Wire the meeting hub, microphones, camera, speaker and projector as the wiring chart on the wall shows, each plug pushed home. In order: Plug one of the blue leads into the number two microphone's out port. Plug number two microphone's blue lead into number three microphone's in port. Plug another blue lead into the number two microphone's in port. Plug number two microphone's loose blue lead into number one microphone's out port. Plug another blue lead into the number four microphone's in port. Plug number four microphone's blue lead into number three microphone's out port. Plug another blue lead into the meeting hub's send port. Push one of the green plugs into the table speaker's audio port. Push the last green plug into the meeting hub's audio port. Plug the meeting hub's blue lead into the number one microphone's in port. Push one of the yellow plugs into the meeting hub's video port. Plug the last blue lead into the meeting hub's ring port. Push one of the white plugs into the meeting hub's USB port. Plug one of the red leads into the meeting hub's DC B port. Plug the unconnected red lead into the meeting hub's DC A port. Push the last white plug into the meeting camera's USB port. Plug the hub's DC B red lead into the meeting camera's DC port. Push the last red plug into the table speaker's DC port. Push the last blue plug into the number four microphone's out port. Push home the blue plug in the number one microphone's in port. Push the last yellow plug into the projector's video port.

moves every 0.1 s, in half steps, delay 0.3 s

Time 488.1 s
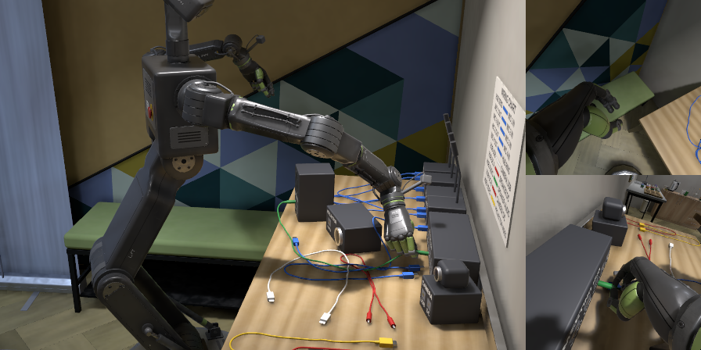C520 R601693611539591487473498404000t516539605i519553607m506544566r491540559l479539553e536610607 L505628806542584465467478408020t515471624i523436625m506436625r490460566l479461559e402599810

Rt508528477i508471473
Rt507526478r500501499l500501499
Rt507524479i508470472r500501499
Rt508525477
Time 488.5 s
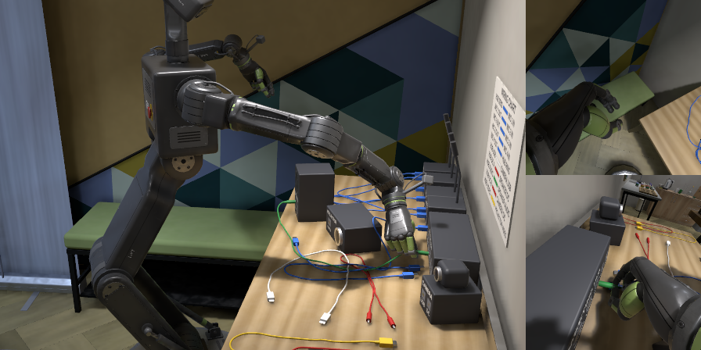C520 R602694611539591486469498405000t516542603i519554608m506545563r490541557l478541552e536611609 L505628806542584465467478408020t515471624i523436625m506436625r490460566l479461559e402599810

R509482492t508525478i508472474
R504486493500494500500t506518486i506478483m500500502r500500501l500499501
R497492495500488500500t503502498i501494495m500499504r500499506l501498505
R497490495500490500500t502489502i499507500m500499510
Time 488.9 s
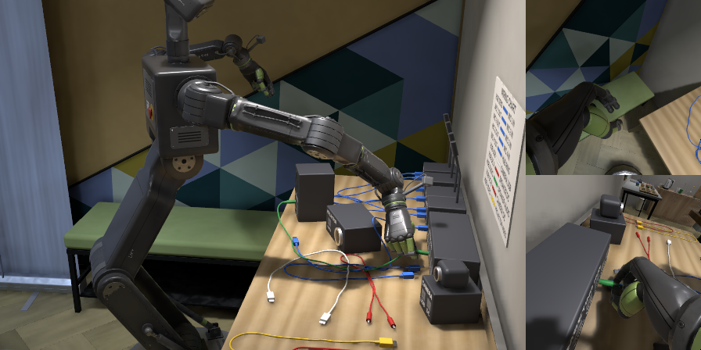C520 R602695611539591486470498405000t516545604i519552606m506545562r490542556l478542551e536611609 L505628806542584465467478408020t515471624i523436625m506436625r490460566l479461559e402599810

R498488496t503488502i499509500m500499507r500499504l501499507
R500488497t502488503i499508501m500500505r500500502
R497492500500498500500t501493501i499505501m500500504r500500502l500499502
Rt500499500i500502500m500500503r500500502l500500501
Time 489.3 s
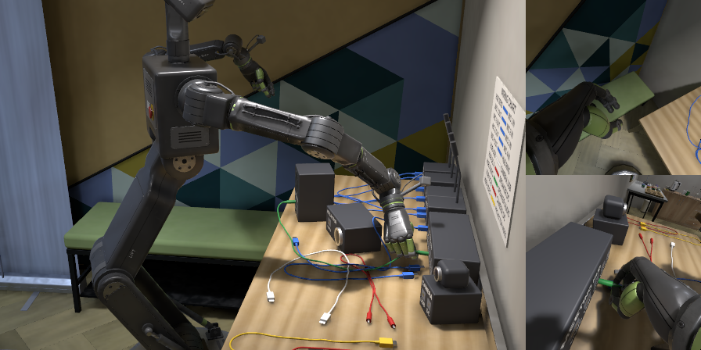C520 R601695611540591488475498403000t516542605i519553607m506543567r490541561l479540555e536610607 L505628806542584465467478408020t515471624i523436625m506436625r490460566l479461559e402599810

Rr500500502
Ri500499500r500500502
hold
Rr500499501
